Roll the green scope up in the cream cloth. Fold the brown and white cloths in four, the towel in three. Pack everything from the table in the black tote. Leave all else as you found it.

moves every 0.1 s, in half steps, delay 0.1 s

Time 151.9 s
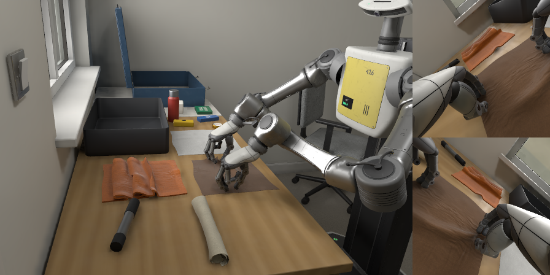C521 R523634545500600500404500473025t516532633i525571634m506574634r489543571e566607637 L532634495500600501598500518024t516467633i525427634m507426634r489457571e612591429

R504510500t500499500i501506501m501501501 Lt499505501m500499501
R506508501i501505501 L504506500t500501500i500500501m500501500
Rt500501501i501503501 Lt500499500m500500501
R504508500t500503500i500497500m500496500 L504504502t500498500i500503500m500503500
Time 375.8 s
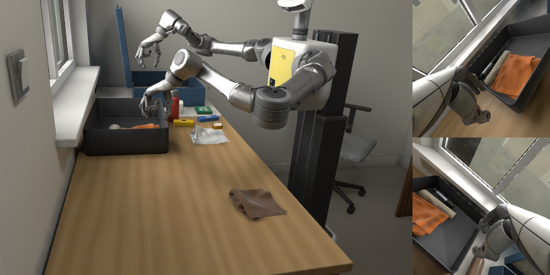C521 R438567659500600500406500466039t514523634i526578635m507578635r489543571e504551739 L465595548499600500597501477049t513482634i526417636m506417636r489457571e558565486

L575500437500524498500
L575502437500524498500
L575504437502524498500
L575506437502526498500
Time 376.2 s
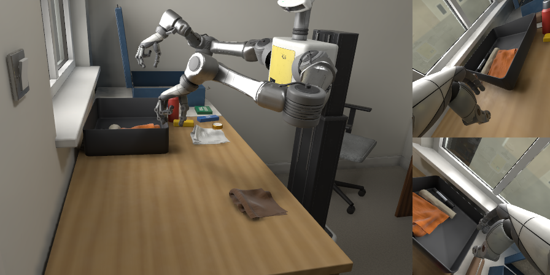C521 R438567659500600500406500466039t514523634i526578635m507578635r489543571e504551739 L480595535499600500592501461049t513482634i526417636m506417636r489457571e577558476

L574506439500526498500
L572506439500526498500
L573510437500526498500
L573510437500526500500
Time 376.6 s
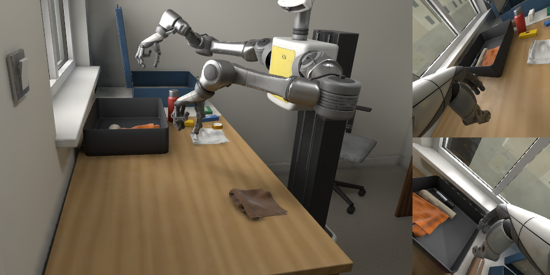C521 R438567659500600500406500466039t514523634i526578635m507578635r489543571e504551739 L495597523499600500583500445049t513482634i526417636m506417636r489457571e596550471

L575512437500526500500
L575512437500528498500
L573516437500528498500
L570516439500528498500
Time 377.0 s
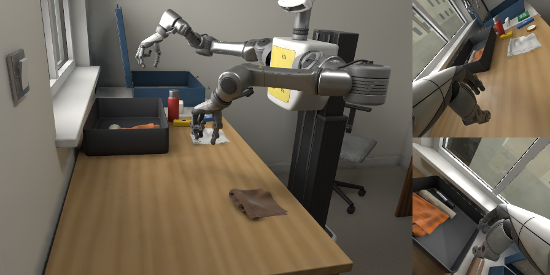C521 R438567659500600500406500466039t514523634i526578635m507578635r489543571e504551739 L510600510499600500572500430049t513482634i526417636m506417636r489457571e612540470

L570518439500526498500
L571518437500526498500
L571522437500526498500
L570526439500526498500
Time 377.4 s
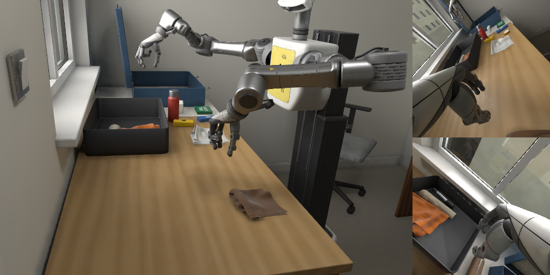C521 R438567659500600500406500466039t514523634i526578635m507578635r489543571e504551739 L524604497499600500557500418049t513482634i526417636m506417636r489457571e621532472

L566536442500526500500
L560546446500524500500
L553548451500520498500
L544542460500516498500
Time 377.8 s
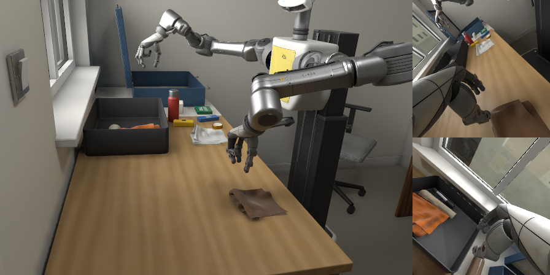C521 R438567659500600500406500466039t514523634i526578635m507578635r489543571e504551739 L538611485499600500541501409049t513482634i526417636m506417636r489457571e625529473

L533532471500512500500
L524524482500508500500
L513512491
hold
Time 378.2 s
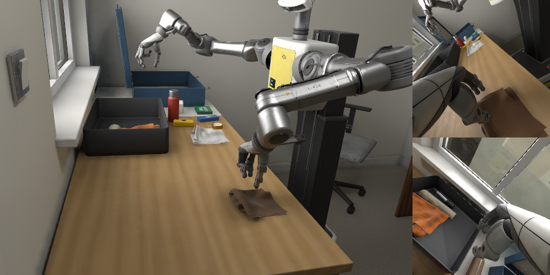C521 R438567659500600500406500466039t514523634i526578635m507578635r489543571e504551739 L545619479499600501533502406049t513482634i526417636m506417636r489457571e626531472

hold
hold
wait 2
L502498504
L499498506
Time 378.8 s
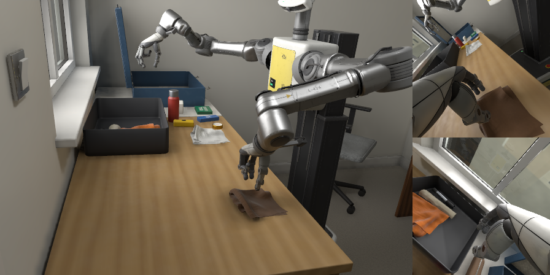C521 R438567659500600500406500466039t514523634i526578635m507578635r489543571e504551739 L545619478499600501532501405049t513482634i526417636m506417636r489457571e626532472

hold
hold
hold
L504504500500502500500
L504512502
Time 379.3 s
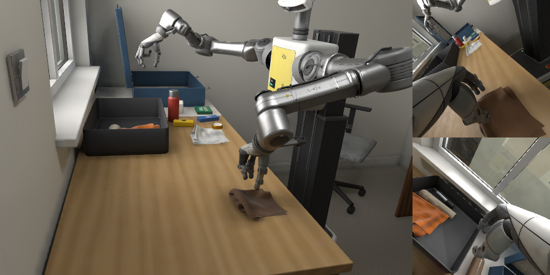C521 R438567659500600500406500466039t514523634i526578635m507578635r489543571e504551739 L545620478499600501532501405049t513482634i526417636m506417636r489457571e626532472

L504522502
L506526503
L506528503500502500500
L504528502
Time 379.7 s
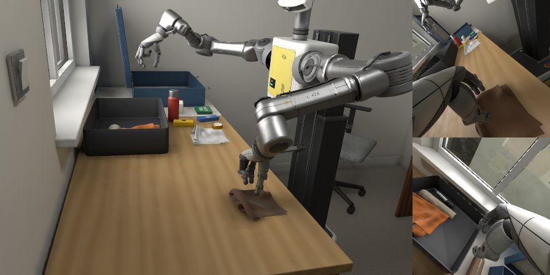C521 R438567659500600500406500466039t514523634i526578635m507578635r489543571e504551739 L546624479500600501531501405049t513482634i526417636m506417636r489457571e625535472

L504526502
L504522502e494514497
L506516503500502500500e492512497
L504510502e492512497
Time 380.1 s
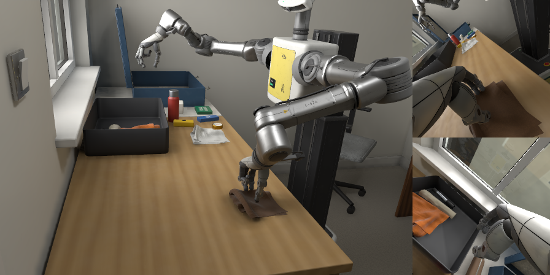C521 R438567659500600500406500466039t514523634i526578635m507578635r489543571e504551739 L546630479500600502531502405049t513482634i526417636m506417636r489457571e625538471

hold
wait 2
L502498502
L502500502
L502502502
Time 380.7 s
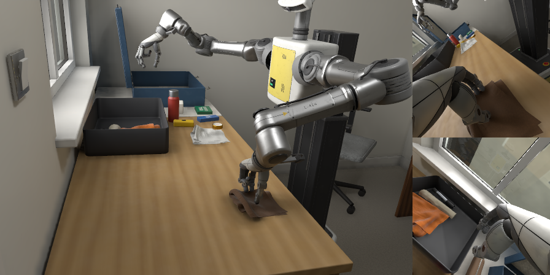C521 R438567659500600500406500466039t514523634i526578635m507578635r489543571e504551739 L546631479500600502530502405049t513482634i526417636m506417636r489457571e624539471

hold
L502500500
L502500500
L500502502m501500499
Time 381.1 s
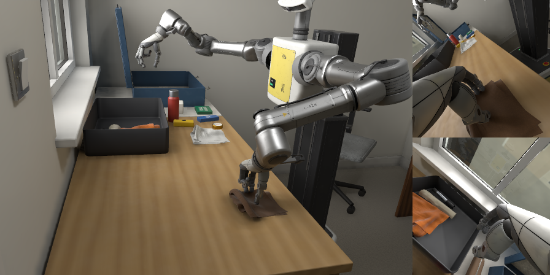C521 R438567659500600500406500466039t514523634i526578635m507578635r489543571e504551739 L546632479500600502530502405049t513482634i526417636m506417636r489457571e624540471

hold
L502502502
Lm500499500
L502500502i500500499
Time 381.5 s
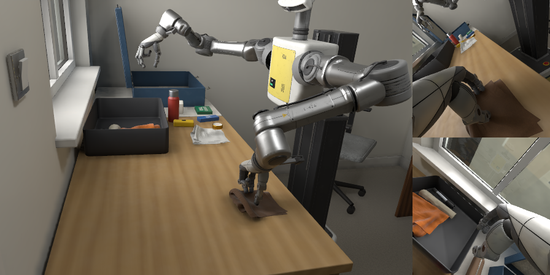C521 R438567659500600500406500466039t514523634i526578635m507578635r489543571e504551739 L546632479500600502530502405048t513482634i526417636m507417635r489457571e624540471

L500500502
L500502502t500498500i500501500
Lt501491499i500504500m499503500r500500499
L502500504t501483497i499509499m499507498r500500497
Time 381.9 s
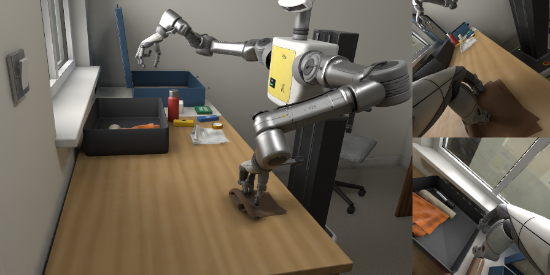C521 R438567659500600500406500466039t514523634i526578635m507578635r489543571e504551739 L546633479500600502530502405047t513481634i526417635m507417635r489457571e624541471

L502500504t502475494i499513498m499513497
L502500504t502477494i499513498m500513497r500500497
L502500504t498512503i501496501m501497502r500500503
L502502504t497516505i501494502m501494503
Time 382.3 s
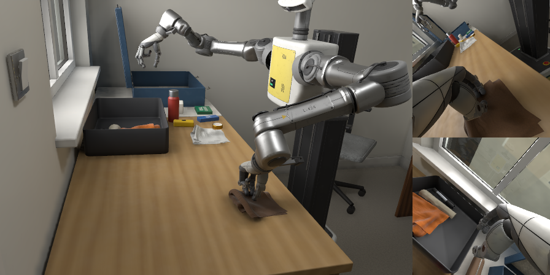C521 R438567659500600500406500466039t514523634i526578635m507578635r489543571e504551739 L546633479500600502530502405010t518456629i525431633m506429632r489457568e624541471

L500502504t497517504i501493502
L500500504t499504501i500500501m500501501
L502500504t499504501
L502502504t500501501i500502500m500502501
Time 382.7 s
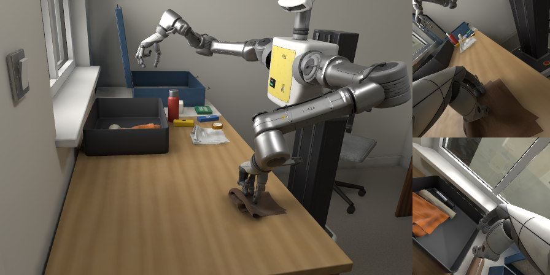C521 R438567659500600500406500466039t514523634i526578635m507578635r489543571e504551739 L546634480500600502530502405030t515471634i525425635m507425635r489457571e624541471

L502502504t500496500m500501500
L500502504t501487497i500506499m499505498r500499497
L500504504t502477493i499510497m499509496r500500497
L502502504t502475491i498513496m499511496r500500497
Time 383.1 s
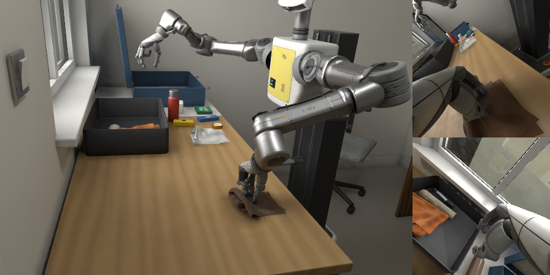C521 R438567659500600500406500466039t514523634i526578635m507578635r489543571e504551739 L546634480500600501530501405023t516468634i525428635m507428635r489456571e624541471

L502500504t501483493m500508497r500500497
L502500504t499491497i499507499m500506499r500500497
L502502504t499491497r500500497
L502502504t500489496i499509498m500506499r500499497
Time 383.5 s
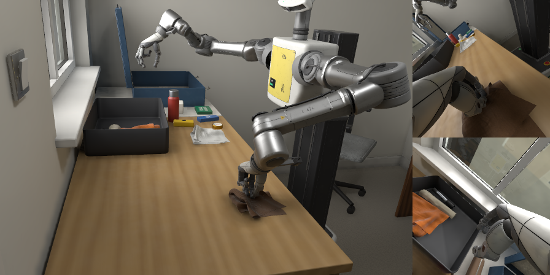C521 R438567659500600500406500466039t514523634i526578635m507578635r489543571e504551739 L546634481500600502530502405000t519451629i524436633m506437632r489456566e623542471

L502504504t500489496r500499497
L500504504t500488495i499510497m500507498r500499497
L500504504t500489496i500509497m500506498
L501504506t501486494i499511496m500507497r500499498
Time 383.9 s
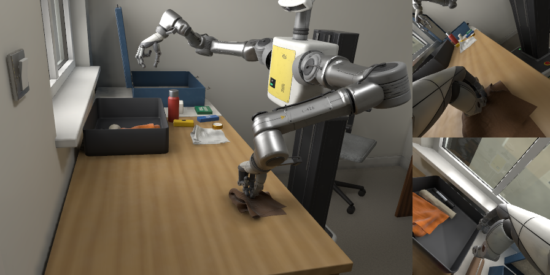C521 R438567659500600500406500466039t514523634i526578635m507578635r489543571e504551739 L545634481500600502530502405000t519451630i524437634m507439633r489455562e623542471

Lt501485494m499508497
L502504504t501484493m499508496r500498499
L502504504t501484493i498511496
L500504504t501484493m500508496
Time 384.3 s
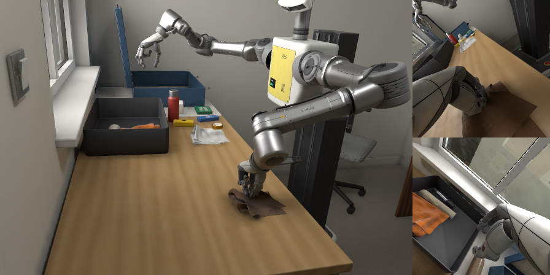C521 R438567659500600500406500466039t514523634i526578635m507578635r489543571e504551739 L545634482500600502530502405000t519451630i525438634m506439633r489454560e623542471

L502504504t501484493
L502504504t501484493i498512496
Lt501484493m499509496
Lt501483493
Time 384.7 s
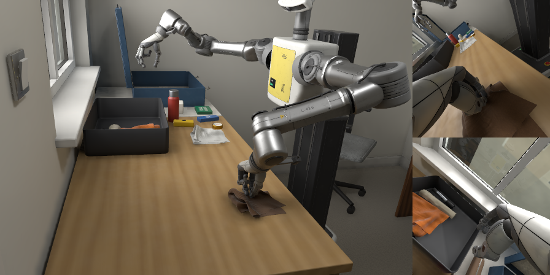C521 R438567659500600500406500466039t514523634i526578635m507578635r489543571e504551739 L545634482500600502530501405000t519451631i525438634m507439633r489453560e623542471

L502504502t501483493
Lt501482492
L502502502t501482492i498513495m500509495
Lt501482492
Lt501482492
Lt501482491m500510495
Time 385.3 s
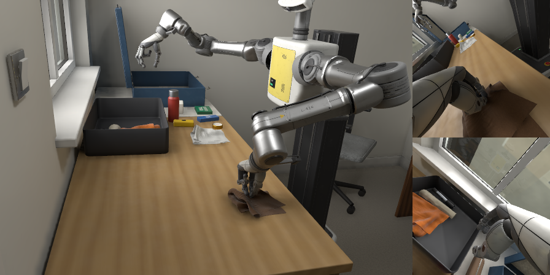C521 R438567659500600500406500466039t514523634i526578635m507578635r489543571e504551739 L545634482500600502530502405000t519451631i525438635m506440634r489453560e623542471

Lt501482491
Lt501482491
Lt501482491
L502504500502500502500t501482491
L502502500506498503500t501482491
L502502500508498503500t501482491
L502502500t501482491
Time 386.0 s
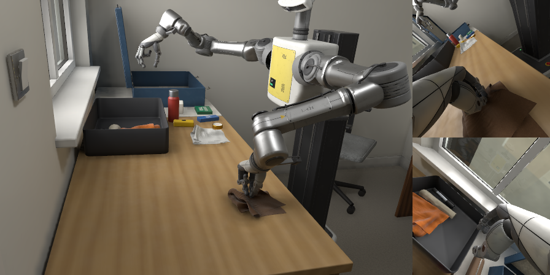C521 R438567659500600500406500466039t514523634i526578635m507578635r489543571e504551739 L545634482499600503530503405000t519451631i525438635m507440634r489453560e624542471

Lt501484493i498512496m499508496r500501501
L502502500t499495498i499506498m500504499r500502504
Lt498509502i500499500m500497501r500503507
L502502498t498513503i500496500m501494501r500501506
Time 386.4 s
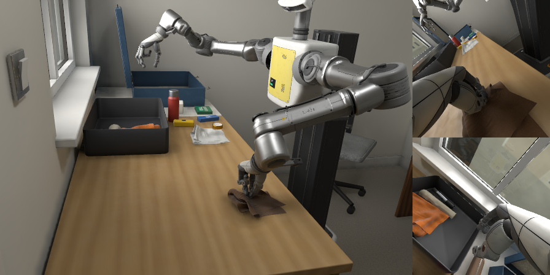C521 R438567659500600500406500466039t514523634i526578635m507578635r489543571e504551739 L545634482498600505530506405000t518451631i525439635m507440634r489455563e624542471

Lt497514504m500494502r500501506
L504502498t498513502i500494501m500493501r500501505
L504502496t498513502i501495501m500497501
Lt498514501i500496500m500497500
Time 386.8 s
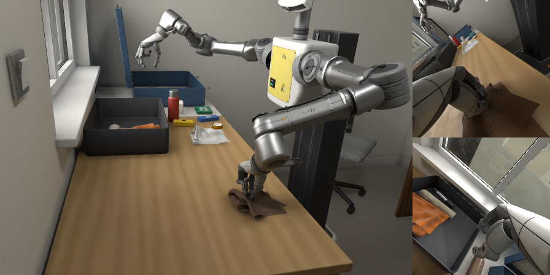C521 R438567659500600500406500466039t514523634i526578635m507578635r489543571e504551739 L545634482498600505530506405011t517461634i525434635m507434635r489456570e624542471

L502502496t498512501
L502504496t498513501i500496500m500497500
L502504496t498512501m500497500
L504504496t498512501i500497500m500496500
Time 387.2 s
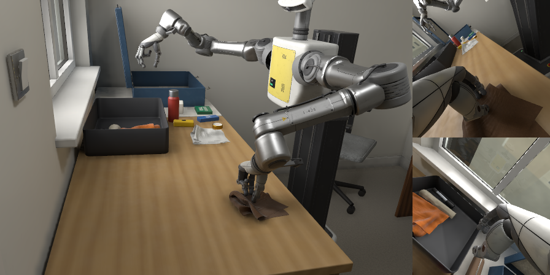C521 R438567659500600500406500466039t514523634i526578635m507578635r489543571e504551739 L545634481498600505530506405023t515470634i525430635m507431635r489457572e624542471

Lt498512501i500496500m500495500
L504504496t498511501m500497500
Lt498512500i500494500m500496500
L502504496t498511501i500495501
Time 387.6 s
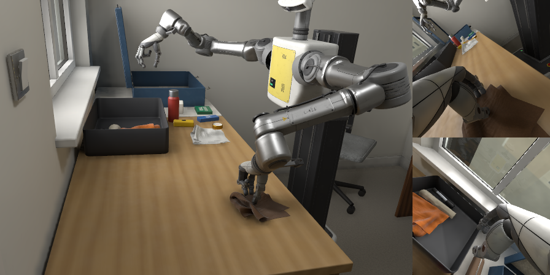C521 R438567659500600500406500466039t514523634i526578635m507578635r489543571e504551739 L546634481498600505530505405033t514475634i525426635m507426635r489457572e624542471

L504502496t498511501i500495501m500495501
L504502496t499508500i500499500m500497500
L504504496t499507500i500499500m500497500
Lt499504500
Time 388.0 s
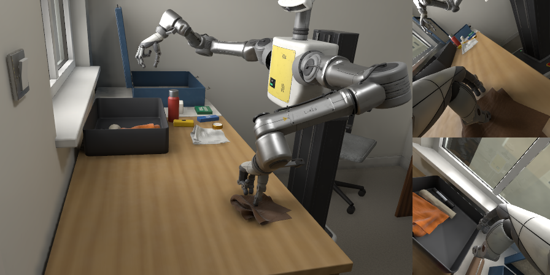C521 R438567659500600500406500466039t514523634i526578635m507578635r489543571e504551739 L546633480498600505530505405046t513484634i525421636m507421636r489457572e624542471

L502502496t499505500i500497500m500497500
Lt499503500m500498500
L504504496t499504500i500497500m500497500
hold
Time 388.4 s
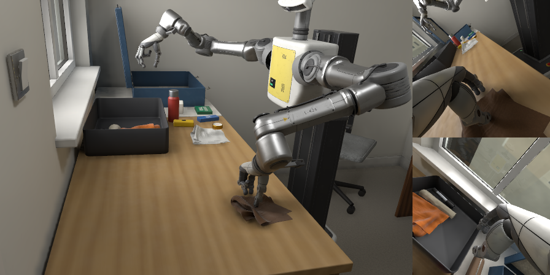C521 R438567659500600500406500466039t514523634i526578635m507578635r489543571e504551739 L546634479498600505530505405051t513485634i525419636m507418635r489457572e624542471

L504502496t500503500
Lt500502500
Lt500501500
hold
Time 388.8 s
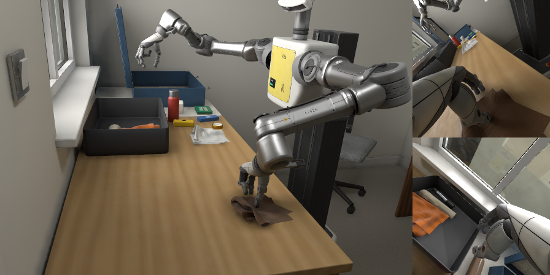C521 R438567659500600500406500466039t514523634i526578635m507578635r489543571e504551739 L546634479498600505530505405052t513485634i525417636m507416635r489457572e624542471

Lt500500501
hold
Lt500499501
L502498500i500499500m500499500
L502490500
L502478500500500500500t500499500
L502464500t500499499
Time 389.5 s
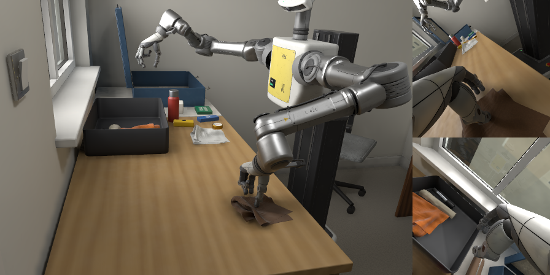C521 R438567659500600500406500466039t514523634i526578635m507578635r489543571e504551739 L546633479498600505530505405052t513484635i525416636m507416635r489457572e624541471

L504458498498500500500t500499499m500501500
L505456494
L505458490498500498500
L505458486
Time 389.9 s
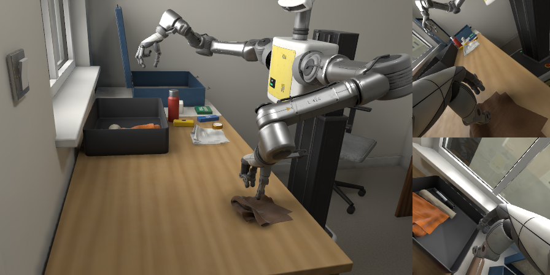C521 R438567659500600500406500466039t514523634i526578635m507578635r489543571e504551739 L547625478498600504530504405050t513483634i525416636m507416635r489457572e625536472

L508462485498500500500
L508468483
L508474485
L505482488
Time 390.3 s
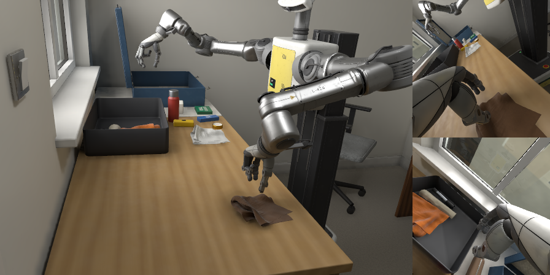C521 R438567659500600500406500466039t514523634i526578635m507578635r489543571e504551739 L548618474499600503531503405050t513483634i525416636m507416635r489457572e626531473

L505488494
hold
hold
hold
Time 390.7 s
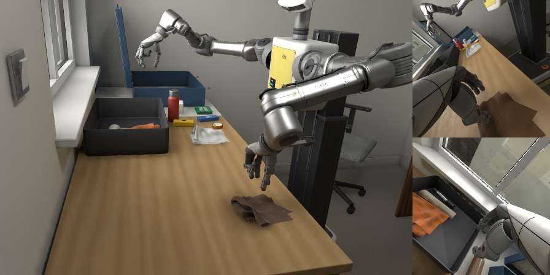C521 R438567659500600500406500466039t514523634i526578635m507578635r489543571e504551739 L548615472499600503530503405050t513483634i525416636m507416635r489457572e626529473

L499506508498498498500t500499500i500501500
L497512512498496498500i500502500m500501500
L494520518498494500500t500497500m500502500r500500499
L494526520498494500500t501491499i500504499m500505499r500500498
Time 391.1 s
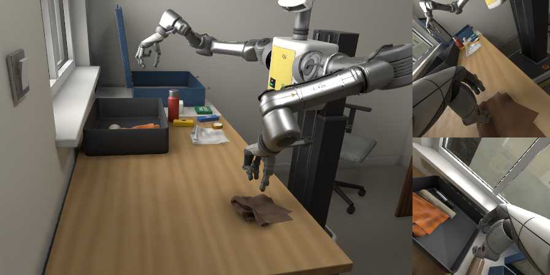C521 R438567659500600501406500466039t514523634i526578635m507578635r489543571e504551739 L548617474500600502532502405049t513482634i525417636m507417635r489457572e626530473

L494530520498494500500t500498500i500502500m500502500r501500500
L496534518498494500500t500496500i500504500m500502500r500499500
L497536514t500502500i500500501m500500501r500500501
L499536508t500501500i500499500
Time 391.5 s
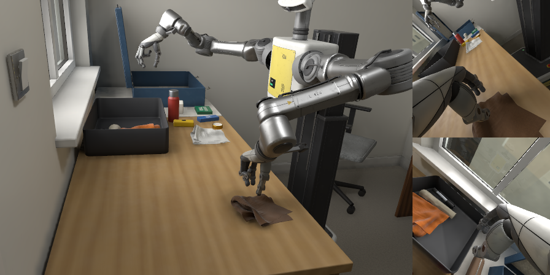C521 R438567659500600500406500466039t514523634i526578635m507578635r489543571e504551739 L546624477501600501536501407040t514477634i525421635m507420635r489456571e626533472

L501532506
L502528502
L502520502
L502514502
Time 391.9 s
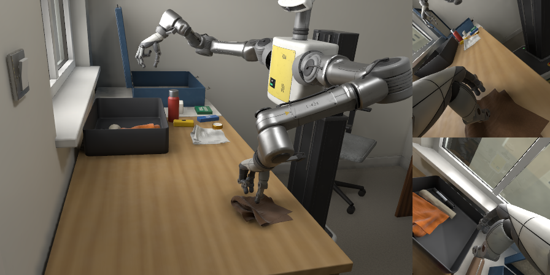C521 R438567659500600500406500466039t514523634i526578635m507578635r489543571e504551739 L546631478500600501536501407042t514478634i525420636m507420636r489457571e625538471

L502506502
hold
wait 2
L502500502
hold
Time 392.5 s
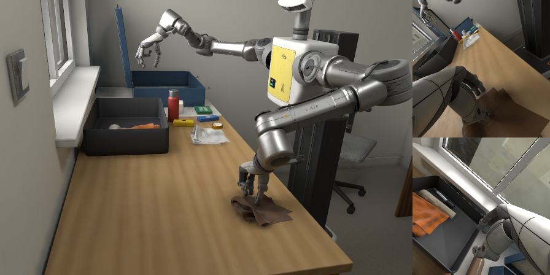C521 R438567659500600500406500466039t514523634i526578635m507578635r489543571e504551739 L546633478500600501536501407042t514478634i525420635m507420636r489457571e625540471

L502502502
hold
L500500500
L500500500
